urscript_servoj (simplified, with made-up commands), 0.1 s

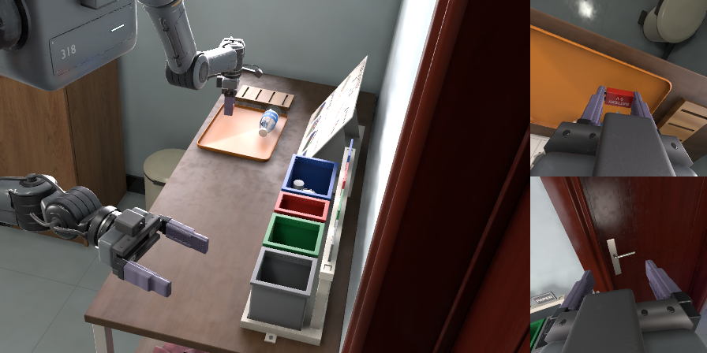R joints -33 19 -12 135 21 -12 6, 438 -246 1168, 100 0 -4, 0 -100 0, 94. L joints 2 18 95 64 19 -81 88, -7 724 836, 0 0 -100, -38 93 0, 48. Torso joints 601. Base. Camera 775 -765 1797, -31 74 -59, 89 44 9
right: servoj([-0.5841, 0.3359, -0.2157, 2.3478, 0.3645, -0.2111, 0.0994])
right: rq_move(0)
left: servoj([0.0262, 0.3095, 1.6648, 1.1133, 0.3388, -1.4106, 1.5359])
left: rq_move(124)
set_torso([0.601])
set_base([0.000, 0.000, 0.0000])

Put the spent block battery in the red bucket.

left: servoj([0.0338, 0.1914, 1.5761, 1.2908, 0.3590, -1.4761, 1.5104])
left: rq_move(151)
